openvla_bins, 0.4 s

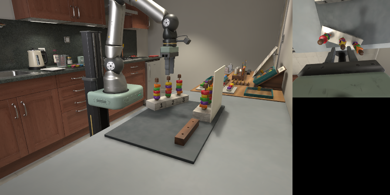R 115 -126 908, 2 96 28, -51 25 -82, 38. Base. Camera 314, -2 -96 -28

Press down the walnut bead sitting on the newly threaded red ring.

158 111 149 122 128 129 88 128 128 128
